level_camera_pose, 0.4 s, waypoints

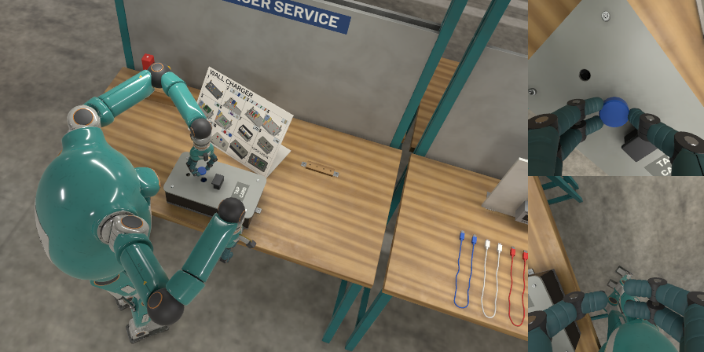R 8 1417 722, 0 100 0, -49 1 -87, 15, tips 0 -17 129, 12 15 130, -12 15 130. L -109 1589 1147, 0 100 0, 89 0 46, 25, tips 0 21 145, 12 -22 146, -12 -21 146. Base. Camera 1737, 6 81 58, 100 -8 0
R502854431500600500451501413015t500500500i500500500m500500500 L473897537500600500589500546025t500500500i500500500m500500500 B500500500

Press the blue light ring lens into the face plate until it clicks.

L474901534500600499589500546011t500489496i500510497m500508498 B499500500
